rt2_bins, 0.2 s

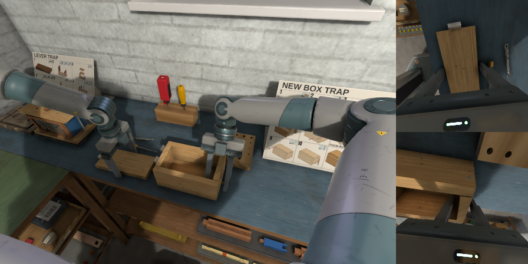R 471 -100 46, -50 0 -87, -1 -100 0, 50. L 488 270 13, 0 0 -100, 100 3 0, 109. Base. Camera 131 -166 636, 67 24 -70, 30 -95 -4

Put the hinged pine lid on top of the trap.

0 128 128 128 128 128 128 156 128 128 129 128 128 128 144 128 128 128
